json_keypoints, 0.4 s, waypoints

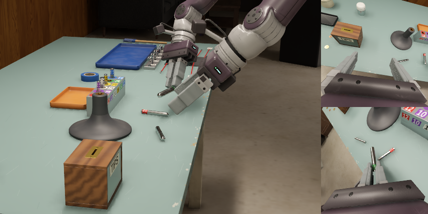R 575 -59 905, 13 62 -77, 78 -54 -30, 13. L 537 313 979, 71 -4 -70, -5 -100 0, 94. Camera 482 1337 1296, 9 -95 -31, -100 -10 2
{"right": {"points": [559.9, -133.7, 997.5, 562.5, -50.3, 909.6, 588.4, -68.3, 899.6]}, "left": {"points": [451.1, 317.3, 1063.6, 533.7, 256.0, 979.5, 539.4, 369.9, 979.5]}}

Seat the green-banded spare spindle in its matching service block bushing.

{"right": {"points": [575.7, -145.6, 1025.9, 603.4, -69.7, 936.6, 609.1, -86.1, 926.6]}, "left": {"points": [450.3, 317.2, 1063.5, 533.0, 256.0, 979.5, 538.7, 369.8, 979.5]}}
